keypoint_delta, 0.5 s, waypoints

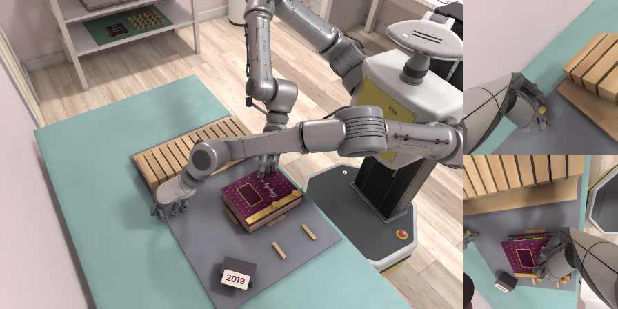R 89 768 618, -22 18 -96, 4 98 18, 0, tips 17 39 134, 17 63 135, 7 47 81, -11 43 71. L -158 831 533, 0 100 0, 95 0 32, 30, tips 15 -27 134, 26 -74 135, 7 -74 135, -11 -43 71. Base. Camera 853, 0 75 67, 100 -1 0

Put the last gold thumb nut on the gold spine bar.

R500504500499493500499502501t500500500i500500500m500503503r500500500 L500502499487499496515500505t501494500i499509500m500509500r500499500 B500500500
